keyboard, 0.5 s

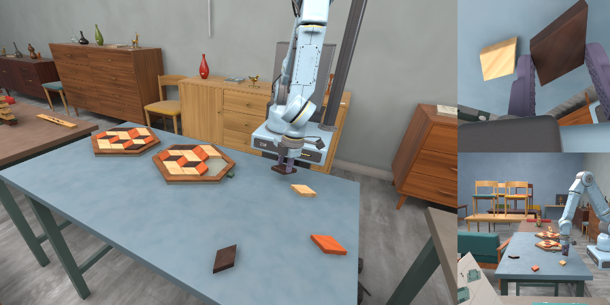R 203 401 620, 0 100 0, -33 0 94, 41. Base. Camera 469, 1 49 87, 100 -2 0

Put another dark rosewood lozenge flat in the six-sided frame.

> a106 w50 q17 x9
